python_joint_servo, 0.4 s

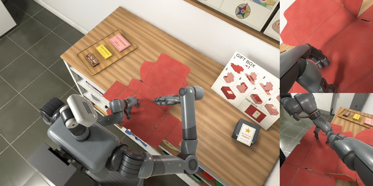R joints 35 47 -24 101 99 -101 -27, 474 -171 972, -44 -7 -90, 9 99 -12, 28, tips 58 103 74, 33 143 96, 6 153 101, -22 142 100. L joints -8 14 -47 122 -21 -78 42, 415 46 839, 1 0 -100, -100 7 -1, 51, tips 17 -13 124, 26 -78 124, 6 -82 124, -16 -81 121. Torso joints 680. Base. Camera -61 -406 2245, 37 30 -88, 59 -81 -3
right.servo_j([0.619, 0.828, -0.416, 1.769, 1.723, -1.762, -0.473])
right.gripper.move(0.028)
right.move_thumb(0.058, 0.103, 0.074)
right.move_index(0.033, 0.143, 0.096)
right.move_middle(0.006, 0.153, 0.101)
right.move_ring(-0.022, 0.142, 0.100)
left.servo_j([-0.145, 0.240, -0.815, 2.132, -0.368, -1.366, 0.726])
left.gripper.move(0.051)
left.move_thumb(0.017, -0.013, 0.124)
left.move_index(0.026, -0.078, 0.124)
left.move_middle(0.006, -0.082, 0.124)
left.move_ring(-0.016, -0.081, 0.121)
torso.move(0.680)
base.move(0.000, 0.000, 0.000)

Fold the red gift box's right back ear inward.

right.servo_j([0.683, 0.779, -0.438, 1.630, 1.838, -1.789, -0.521])
right.move_middle(0.006, 0.154, 0.101)
right.move_ring(-0.022, 0.144, 0.096)
left.servo_j([-0.154, 0.247, -0.817, 2.103, -0.366, -1.339, 0.736])
left.gripper.move(0.035)
left.move_thumb(0.017, -0.017, 0.123)
left.move_index(0.026, -0.079, 0.124)
left.move_middle(0.006, -0.079, 0.124)
